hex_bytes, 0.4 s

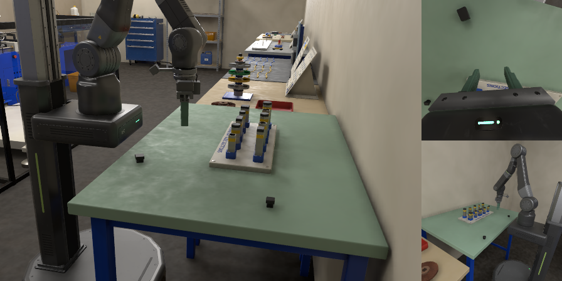R -68 319 1090, 0 100 0, -9 0 100, 56. Base. Camera 431, 1 33 94, 100 -3 0

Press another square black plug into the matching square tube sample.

BDB6439257E47FF6777DF800800800
